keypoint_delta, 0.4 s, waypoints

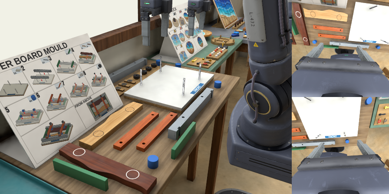R 205 261 1129, 0 100 0, 49 0 87, 110. L 31 220 850, 0 100 0, 49 0 87, 110. Base. Camera 515, 0 45 89, 100 0 0

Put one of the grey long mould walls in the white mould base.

R504499500499500499499500499 L504499500499499500499499500 B516512492
